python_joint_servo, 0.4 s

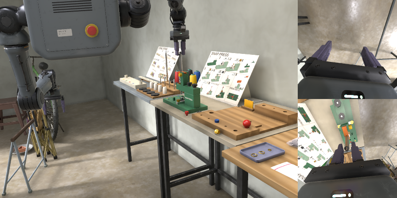R joints 144 6 129 119 28 30 141, 345 -514 1103, 0 1 -100, -12 99 1, 26. L joints 6 0 -4 95 2 -101 2, 469 220 821, 0 0 -100, 0 100 0, 94. Torso joints 480. Base. Camera -1126 -71 1268, 95 -16 -26, -19 -98 -7
right.servo_j([2.512, 0.100, 2.257, 2.074, 0.491, 0.519, 2.465])
right.gripper.move(0.026)
left.servo_j([0.113, 0.000, -0.074, 1.655, 0.043, -1.768, 0.031])
left.gripper.move(0.094)
torso.move(0.480)
base.move(0.000, 0.000, 0.000)

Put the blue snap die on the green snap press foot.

right.servo_j([2.575, 0.078, 2.174, 2.128, 0.515, 0.560, 2.392])
right.gripper.move(0.036)
